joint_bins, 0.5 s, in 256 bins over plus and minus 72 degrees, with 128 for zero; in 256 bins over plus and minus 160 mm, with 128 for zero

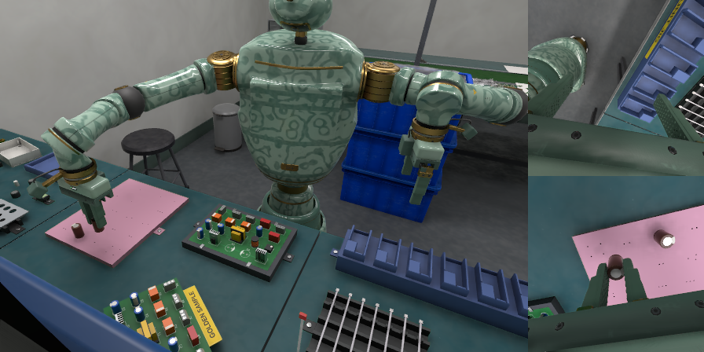R joints 85 47 -68 66 116 -119 70, 593 -398 78, 0 0 -100, -23 -97 0, 21. L joints 97 69 -72 122 145 -130 12, 405 311 171, -1 0 -100, 100 1 -1, 110. Torso joints 284. Base. Camera 1070 102 574, -82 -17 -54, -21 98 2

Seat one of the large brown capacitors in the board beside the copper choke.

132 119 120 150 135 126 160 34 128 128 128 128 128 128 128 255 128 128 128 128
